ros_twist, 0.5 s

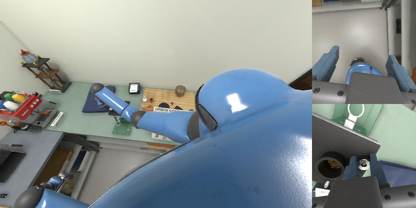R 636 -33 1022, 0 1 -100, 16 99 1, 25. L 376 387 992, 29 18 -94, 50 -86 -1, 94. Base. Head -38 55. Camera 87 -44 1701, 45 -35 -82, -62 -79 0

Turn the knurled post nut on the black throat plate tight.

right_twist: {linear: {x: 0.001, y: 0.001, z: 0.001}, angular: {x: 0.00, y: 0.00, z: -0.33}}
right_gripper: {position: 0.013}
left_twist: {linear: {x: 0.000, y: 0.000, z: 0.000}, angular: {x: 0.00, y: 0.00, z: 0.00}}
left_gripper: {position: 0.094}
cmd_vel: {linear: {x: 0.000, y: 0.000}, angular: {z: 0.000}}
head: {pan: 0.00, tilt: 0.00}
